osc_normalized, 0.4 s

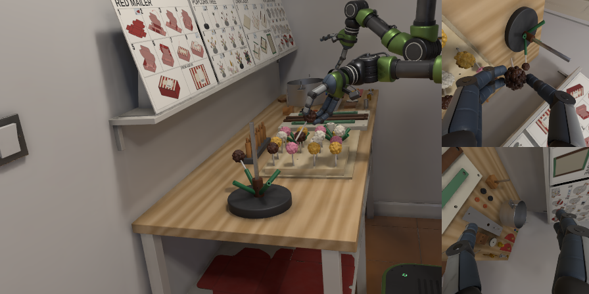R 457 -506 308, 68 -52 -52, 41 -31 86, 126, tips 0 -75 146, 12 74 147, -12 74 147. L 418 293 211, 61 42 -67, 27 69 67, 30, tips 0 25 145, 12 -23 146, -12 -23 147. Base. Camera 191 1496 507, 38 -88 -29, -92 -36 -12

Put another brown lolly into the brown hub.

[0.000, 0.000, 0.000, 0.000, 0.000, 0.000, -1.00, 0.000, 0.000, 0.000, 0.000, 0.000, 0.000, 0.000, 0.000, 0.000, 0.060, 0.321, -0.256, 0.159, -0.204, 0.091, 0.75, 0.000, 0.000, 0.000, 0.000, 0.000, 0.000, 0.000, 0.000, 0.000, 0.000, 0.000, 0.000]
